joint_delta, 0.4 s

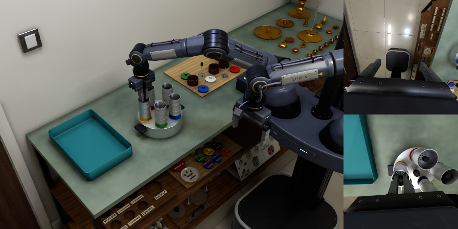R joints 10 53 -62 57 34 74 30, 490 -570 991, 0 0 -100, -100 -6 0, 12. L joints -41 37 -4 79 -14 77 41, 445 -33 1129, 0 0 -100, 0 -100 0, 110. Torso joints 575. Base. Camera 1230 483 2011, -49 -57 -66, -75 66 -2

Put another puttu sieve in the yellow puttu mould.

R505510509511505478496488 B500500500
